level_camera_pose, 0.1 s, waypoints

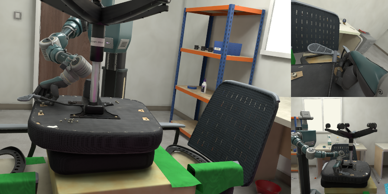R -385 328 1171, -17 94 -30, -96 -9 27, 4, tips 17 33 105, 20 60 107, 6 44 73, -10 40 66, -21 40 59. Camera 1144, 2 21 98, 99 -11 0
R404582543483594470404491527004t500500500i500500500m500500500r500500500l500500500

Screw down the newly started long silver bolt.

R404582543482593469404491528000t491503500i508497500r500500499
